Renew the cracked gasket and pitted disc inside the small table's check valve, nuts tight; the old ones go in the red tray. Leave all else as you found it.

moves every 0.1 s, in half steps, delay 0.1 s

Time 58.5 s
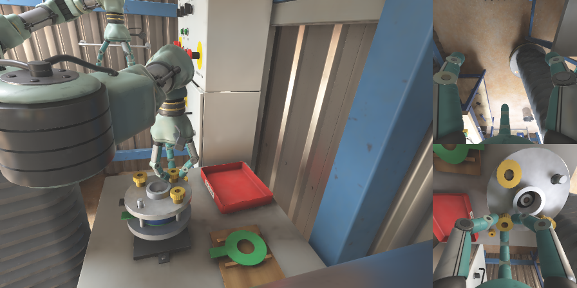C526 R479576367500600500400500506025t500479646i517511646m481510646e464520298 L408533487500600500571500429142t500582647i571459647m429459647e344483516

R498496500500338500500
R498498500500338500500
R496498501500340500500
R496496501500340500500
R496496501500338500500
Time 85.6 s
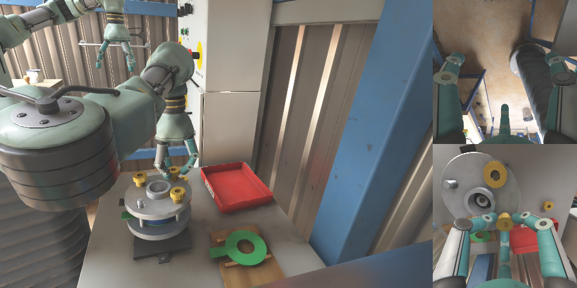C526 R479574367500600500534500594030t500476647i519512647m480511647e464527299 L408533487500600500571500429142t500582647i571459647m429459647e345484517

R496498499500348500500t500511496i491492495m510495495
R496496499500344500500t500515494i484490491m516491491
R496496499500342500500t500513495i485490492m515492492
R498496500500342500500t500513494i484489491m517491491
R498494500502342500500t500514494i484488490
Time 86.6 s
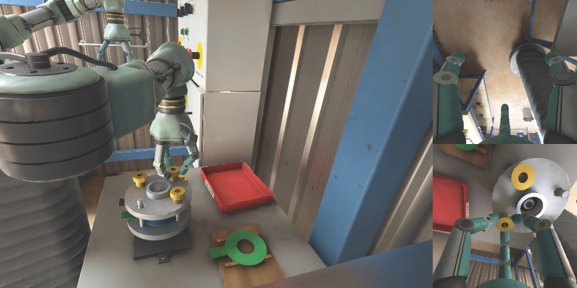C526 R479575367500600500402500482025t500479646i517512646m482510646e464518298 L408533487500600500571500429142t500582647i571459647m429459647e345484517

R498496500502340500500e503474503 Le502502500
R498496500502340500500
R498494500502340500500
R498496500500342500500
R498496500500342500500
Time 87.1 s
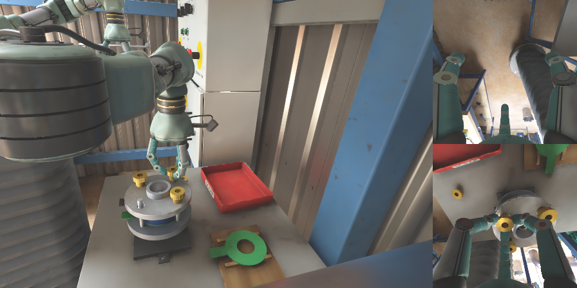C526 R479574367500600500472500404025t500479646i517512646m482510646e464513298 L408533487500600500571500429142t500582647i571459647m429459647e345484517

R498496500500342500500
R498496500500342500500t500513494m518491490
R498496500502342500500
R498496500502342500500
R496496501500340500500
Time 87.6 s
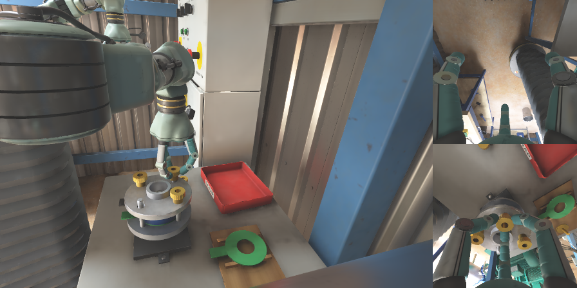C526 R479574367500600500572500431025t500479646i517512646m482510646e464510298 L408533487500600500571500429142t500582647i571459647m429459647e345484517

R496494501500340500500
R496492501500342500500
R498490500500350500500i483490491m517492491e501476506
R498490500500390500500e501480506
Re501484506
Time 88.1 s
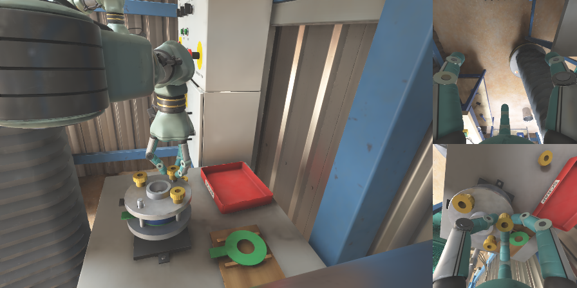C526 R479574367500600500595500532025t500479646i518511646m483510645e464507298 L408533487500600500571500429142t500582647i571459647m429459647e345484517

R498494500500474500500
hold
hold
hold
hold
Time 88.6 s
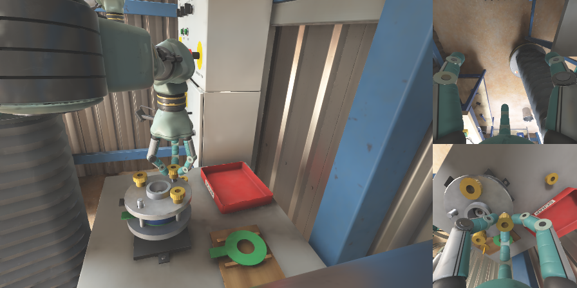C526 R479573367500600500582500557025t500479646i517511646m483511645e464505299 L408533487500600500571500429142t500582647i571459647m429459647e344485516

R496494501
R496490501
R496484501
R498478498
R498470500
R496462501500504500500
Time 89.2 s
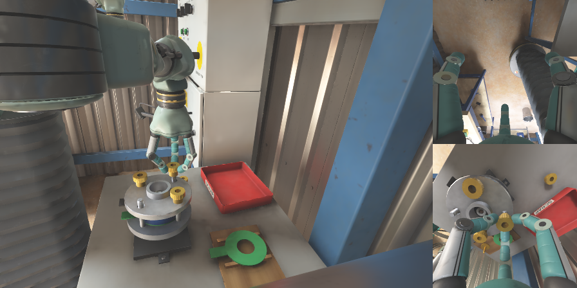C526 R479571367500600500582500557025t500479646i518512646m483511645e464504298 L408533487500600500571500429142t500582647i571459647m429459647e344485516

R494462510500518500500i482491490
R489472523500538500500
R483496545500572498500
R477520562500602500500
R471540576500622500500
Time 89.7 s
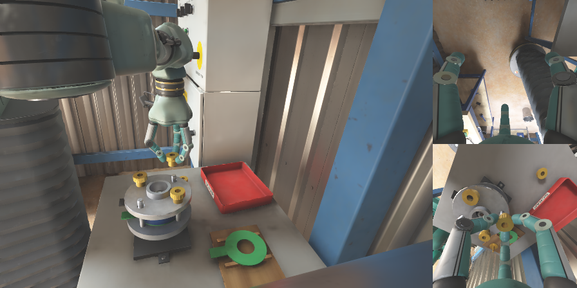C526 R478567371500600500594500535025t500479646i517512646m483511645e465502301 L408533487500600500571500429142t500582647i571459647m429459647e344485516

R470552578500632500500
R471558576500638500500
R470564572500640500500
R472566569502640498500
R474570569502638498500
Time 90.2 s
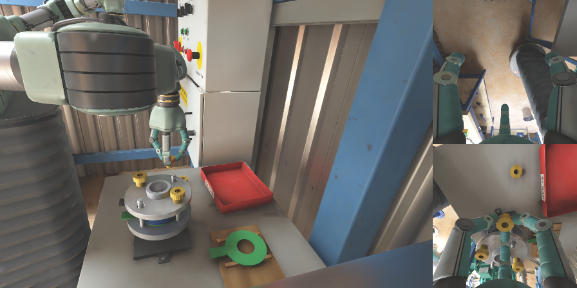C526 R472578386499600499585500447025t500479646i517512646m483511645e471510315 L408533487500600500571500429142t500582647i571459647m429459647e345485516

R474570569502638498500
R474570567500638500500
R474570567500638500500
R475570565500634500500
R477568554502612500500
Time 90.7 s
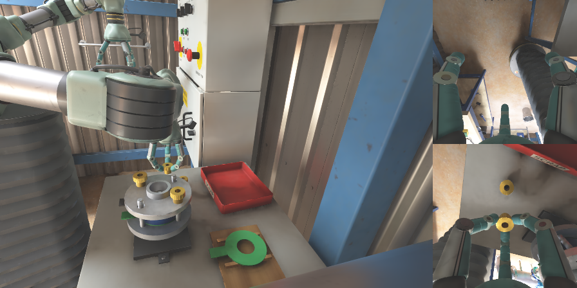C526 R468593400500600499505499400025t500479646i517512646m483511645e474524329 L408533487500600500571500429142t500582647i571459647m429459647e344485516

R482566539502582500500
R488556521502548498500
R494546510500524498500
R497536503
R500526498
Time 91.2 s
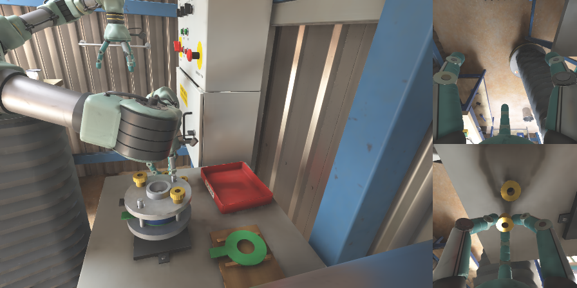C526 R465605407500600500460500408025t500479646i517512646m483511645e472537337 L408533487500600500571500429142t500582647i571459647m429459647e344485516

R500516498
hold
hold
hold
Rt500507497i491495496m509495496
Rt500499500i499500500m501500500
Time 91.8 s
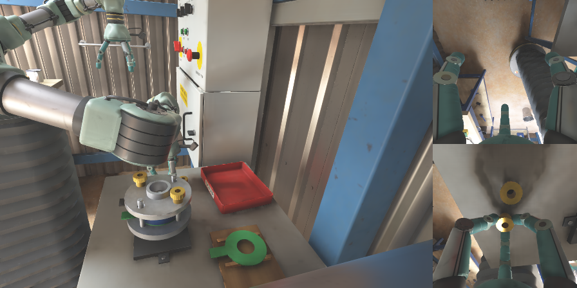C526 R465608407500600500460500408025t500479646i517512646m483511645e472539338 L408533487500600500571500429142t500582647i571459647m429459647e344485516

Rt500498500i501501500m499501500
Rt500497500i502501500m498501500
Rt500497500i503502500m497502500
Rt500495500i505502500m495503500
Ri505501500
hold
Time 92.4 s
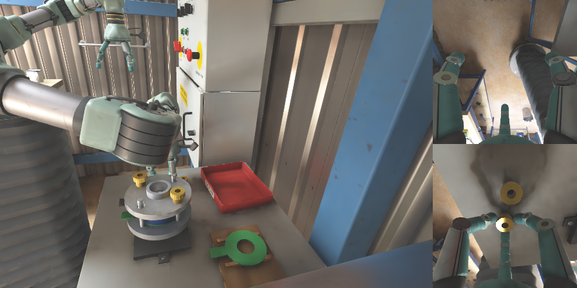C526 R465609407500600500460500408034t500475646i521514646m479513646e472539338 L408533487500600500571500429142t500582647i571459647m429459647e344485516

Rm498501500
Rt500499501m499500501
hold
Ri501500500
R498492498
R498486498
R498476498
R500466498
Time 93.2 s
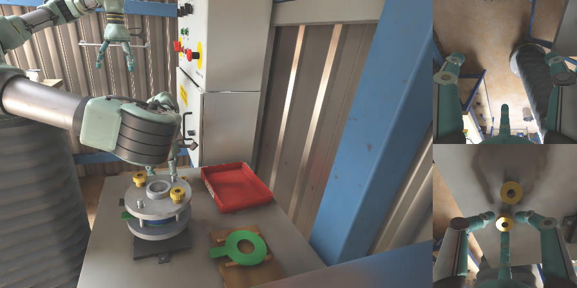C526 R465608407500600500460500408042t500471647i525515646m475514647e472539338 L408533487500600500571500429142t500582647i571459647m429459647e344485516

R500454498
R500442498
R501432494500512500500
R502424483500534500500
R507416468500566500500
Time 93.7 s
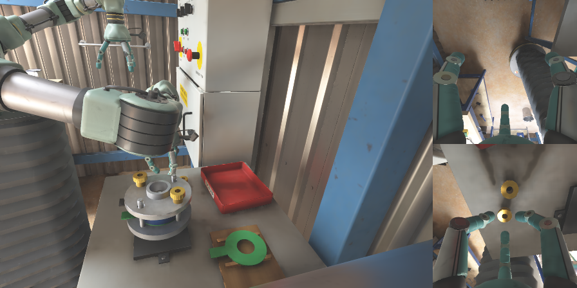C526 R466599407500600500459500409042t500471647i525515646m475514647e473534337 L408533487500600500571500429142t500582647i571459647m429459647e344485516

R514410450500600500500
R519406439500626500500
R520406432500638500500e495482438
R521408428500644500500e491488441
R522414424500644500500e489488439
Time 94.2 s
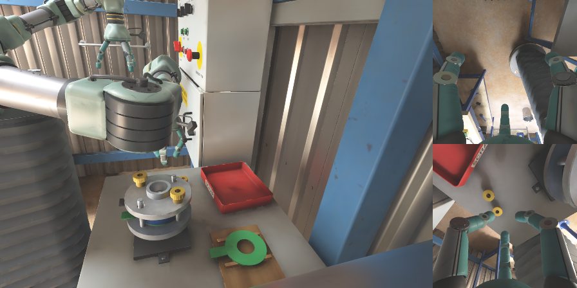C526 R468582398500600500411500454042t500471647i525515646m475514647e473527328 L408533487500600500571500429142t500582647i571459647m429459647e344485516

R523426417500646500500e487486429
R526436411500646500500e482490428
R528450404500646500500e477496423
R531462397500646500500e471492414
R534478392500646500500e464492410
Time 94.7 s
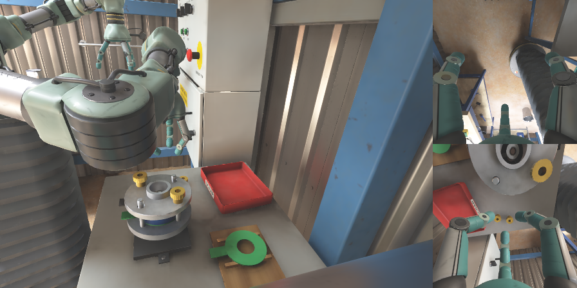C526 R474567381500600500414500551042t500471647i525515646m475514647e470525313 L408533487500600500571500429142t500582647i571459647m429459647e344484517

R534488390500646502500
R534494390500646502500
R533500388498646500500
R529508400498630500500
R523520419498604500500
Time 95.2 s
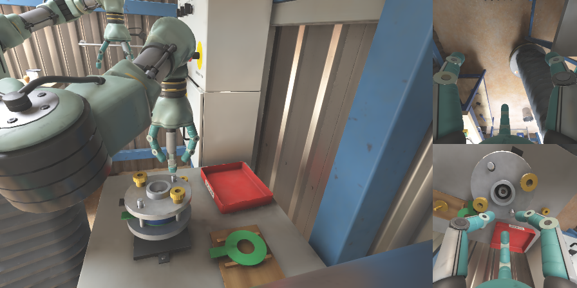C526 R481565359500600501498499600042t500471647i525515646m475514647e461525294 L408533487500600500571500429142t500582647i571459647m429459647e345484517

R515534446500572500500
R508544470
R501546487
R500540498
R498528500
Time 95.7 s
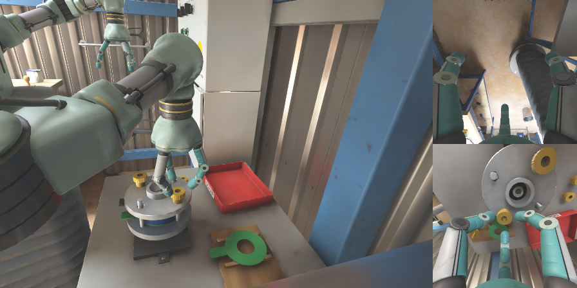C526 R484572348499600500546500589042t500471647i525515646m475514647e455528286 L408533487500600500571500429142t500582647i571459647m429459647e345484517

hold
hold
R496500501
hold
hold
Rt500506500i493496501m505497500
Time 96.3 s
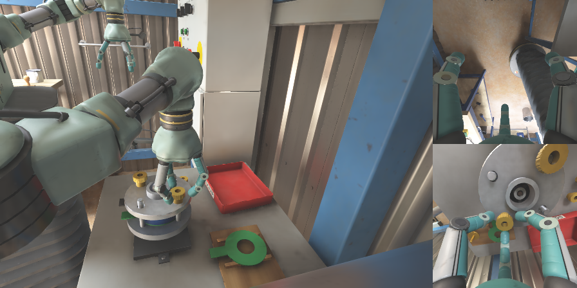C526 R484576348500600500547500588042t500471647i525515646m475514647e454529285 L408533487500600500571500429142t500582647i571459647m429459647e345484517

Ri491494501
Rt500506500i494496500m505497500
Rt500506500i495497500m505497500
Rt500503499i495497498m504498499
Rt500507497i490494495m508495496
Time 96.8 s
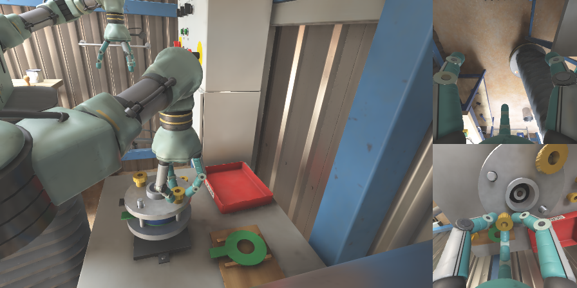C526 R484576348500600500547500588028t500478648i519511648m481511647e454529285 L408533487500600500571500429142t500582647i571459647m429459647e345484517

Rt500510495i486492493m512493494
Rt500511495i486492492m512493493
R498496498500476498500
R498496498500430498500i486492493
R498496500500388498500
R498494500500362500500i486490492m513493493
R498496500500352500500i487491493m512494494
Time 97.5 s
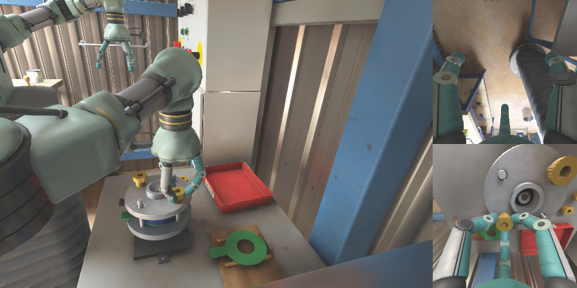C526 R484576348500600500519500598026t500479646i517511647m482510646e454528285 L408533487500600500571500429142t500582647i571459647m429459647e345484517

R498496500500348500500
R498496500500348500500
R498496500500346500500t500511495i485490492m514493493
R498496500500346500500t500513494i483489491m516492492
R498496500500346500500t500511495i485490492m514493493
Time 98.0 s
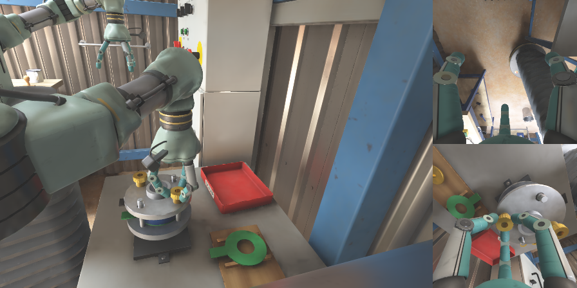C526 R484576348500600500425500566025t500479646i517510647m482511646e455524285 L408533487500600500571500429142t500582647i571459647m429459647e345484517

R498496500502348500500t500513494i483489490m515491492
R498496500502348500500t500511495i485489492m514492493
R498496500502348500500t500512494i483488490m515491492
R498496500500346500500t500511495i485489492m514492493
R498496502500346500500t500512494i483488490m516491492
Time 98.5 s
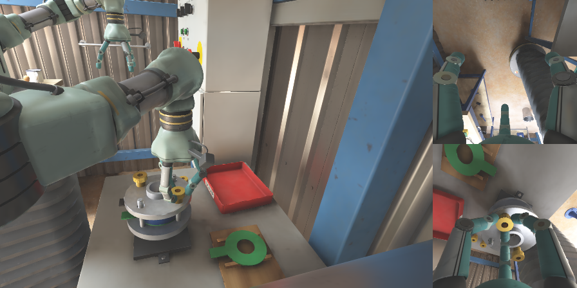C526 R484576348500600500405500467025t500479646i517511647m482511646e455522284 L408533487500600500571500429142t500582647i571459647m429459647e345484517

R498496502500346500500t500511495i485489492m514493493
R498496502502346500500t500512495i483488491m516491492
R498496500502346500500t500513494i481487489m518490491
R496496501502346500500
R496496501500348500500t500514494i482487489
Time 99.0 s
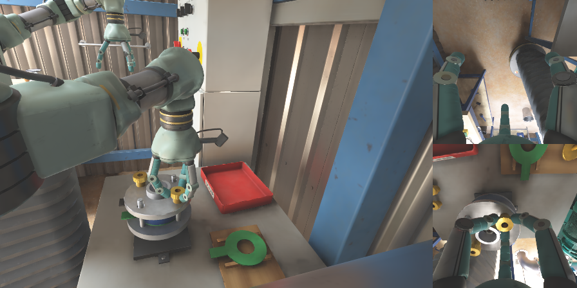C526 R484576348500600500483500402025t500479646i517510646m482511646e455519284 L408533487500600500571500429142t500582647i571459647m429459647e345484517

R496496501500348500500t500511495i485489491m515492492
R496496501500348500500t500513494i483488490m517491491
R496496501500346500500t500509496i488490493m512494494
R496496501500346500500t500511495i486489492m514493493
R496496501500346500500t500510496i487490493
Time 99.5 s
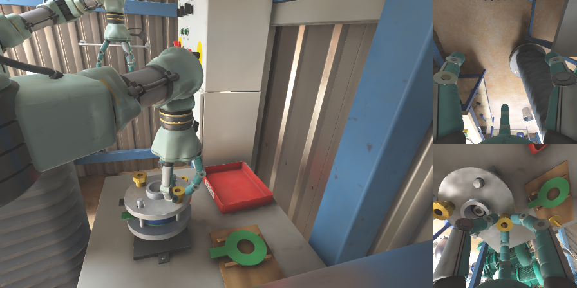C526 R484576348500600500577500436025t500479646i517510646m482511646e455518284 L408533487500600500571500429142t500582647i571459647m429459647e345484517

R496498501500346500500t500510496m513494494
R496498501500372500500t500511495i486490492m514493493
R498498500500418500500t500510496i487491493m512494494
R498498500500460500500
hold
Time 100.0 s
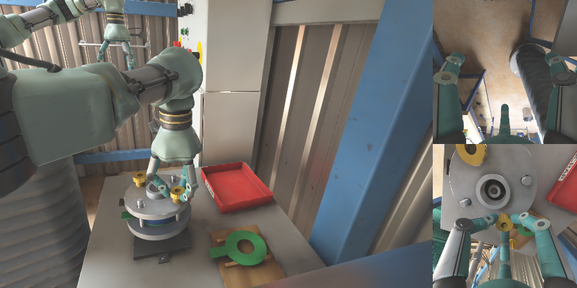C526 R484576348500600500597500525025t500479646i517510646m482511646e455516284 L408533487500600500571500429142t500582647i571459647m429459647e345484517

hold
Ri488491493
Rt500508497i491493495m510496496
Rt500503499i497498499m503499499
R498498498500504500500t500499500i501500500m499500500
R498498498500514500500t500498500i502501500m498501500
R498498498500532500500t500497500i503501500m497502500
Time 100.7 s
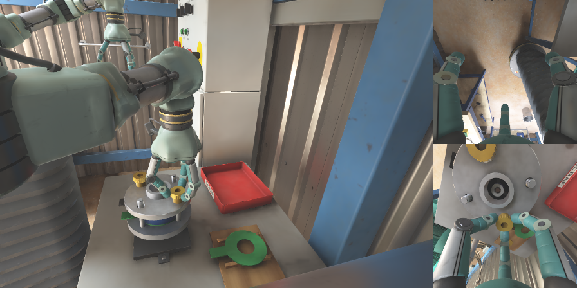C526 R484576348500600500595500531028t500478646i518511647m481511646e455516284 L408533487500600500571500429142t500582647i571459647m429459647e345484517

R496498501500568500500t500496500i503502500m497502500
R496496501500606500500t500497500
R496496501500632500500i503502500m498501500
R498496500500644500500
R498498500500648500500
